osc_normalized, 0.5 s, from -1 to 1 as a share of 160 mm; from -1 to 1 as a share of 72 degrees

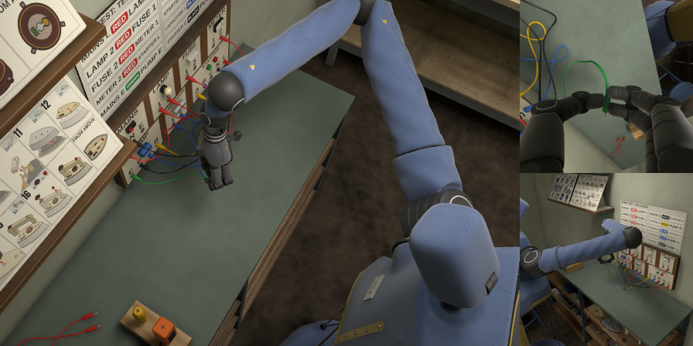R 648 -242 222, -3 17 -98, -78 61 13, 2, tips 0 -13 158, 15 11 159, -15 13 160. Base. Camera 354 367 1489, 12 -47 -87, -92 -37 7

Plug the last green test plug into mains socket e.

[0.244, -0.121, 0.213, 0.119, -0.012, -0.530, 1.00, 0.000, 0.000, 0.000, 0.000, 0.000, 0.000, 0.000, 0.000, 0.000, 0.000, 0.000, 0.000]
